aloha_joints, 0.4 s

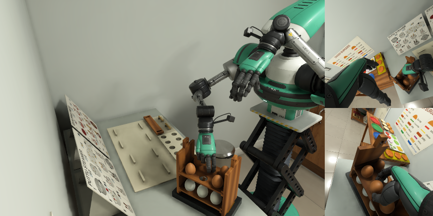R joints 63 24 -67 89 61 -65 10, 509 36 170, -9 0 -100, 65 76 -6, 37, tips 15 21 124, 24 73 125, 6 72 125, -10 43 56, -22 42 51. L joints 97 37 -51 107 69 -113 56, 457 125 512, 0 0 -100, -100 0 0, 96, tips 15 12 123, 21 -106 124, 4 -106 125, -13 -107 122, -28 -104 102. Torso joints 328. Base. Camera 1076 606 829, -47 -76 -44, -84 54 -4
[1.695, 0.650, -0.892, 1.862, 1.204, -1.968, 0.983, 1.00, 0.015, 0.012, 0.123, 0.021, -0.106, 0.124, 0.004, -0.106, 0.125, -0.013, -0.107, 0.122, -0.028, -0.104, 0.102, 1.103, 0.415, -1.167, 1.553, 1.064, -1.129, 0.169, 0.38, 0.015, 0.021, 0.124, 0.024, 0.073, 0.125, 0.006, 0.072, 0.125, -0.010, 0.043, 0.056, -0.022, 0.042, 0.051, 0.328, 0.000, 0.000, 0.000]

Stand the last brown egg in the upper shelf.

[1.695, 0.650, -0.892, 1.861, 1.204, -1.968, 0.982, 1.00, 0.015, 0.012, 0.123, 0.021, -0.106, 0.124, 0.004, -0.106, 0.125, -0.013, -0.107, 0.122, -0.028, -0.104, 0.102, 1.102, 0.415, -1.168, 1.551, 1.063, -1.127, 0.169, 0.48, 0.015, 0.016, 0.124, 0.024, 0.078, 0.125, 0.006, 0.077, 0.125, -0.010, 0.041, 0.061, -0.021, 0.040, 0.056, 0.328, 0.000, 0.000, 0.000]
